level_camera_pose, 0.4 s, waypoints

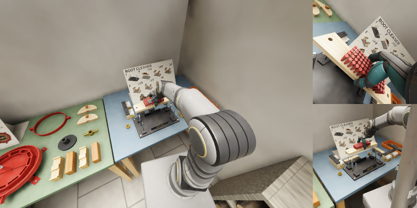R -16 486 463, -1 100 -1, -42 0 91, 49, tips 13 10 105, 20 71 105, 6 71 105. Base. Camera 658, 0 74 68, 100 0 0
R496621366499600499458500591049t500500500i500500500m500500500 B500500500

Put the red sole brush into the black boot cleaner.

R499623359500600499457501590034t502531492i499484498m500484497
